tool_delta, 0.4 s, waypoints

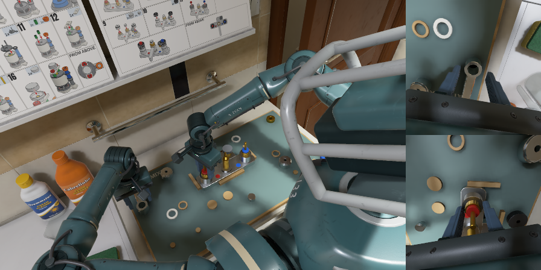R -62 752 560, 0 100 1, -72 0 69, 37. L -267 756 464, 0 100 0, -89 0 -45, 50. Base. Camera 1661, -7 72 69, 100 9 0

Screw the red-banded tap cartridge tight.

R500499500500500399500 L500501501 B501501500
